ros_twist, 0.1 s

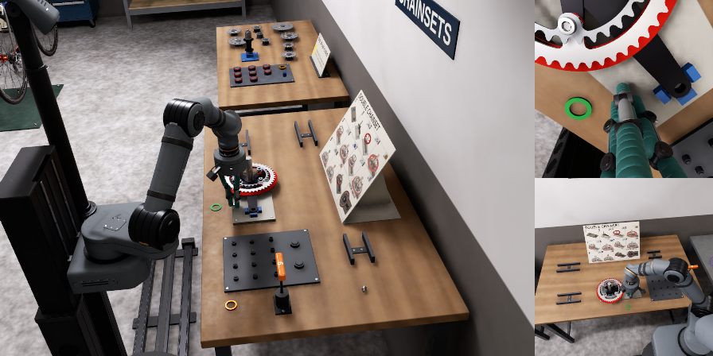R 398 279 34, 0 1 -100, 100 1 0, 12. Base. Camera 449 -1100 1070, 4 82 -57, 100 -8 -5

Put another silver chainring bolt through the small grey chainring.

twist: {linear: {x: 0.000, y: 0.000, z: 0.039}, angular: {x: 0.00, y: 0.00, z: 0.00}}
gripper: {position: 0.010}
cmd_vel: {linear: {x: 0.000, y: 0.000}, angular: {z: 0.00}}
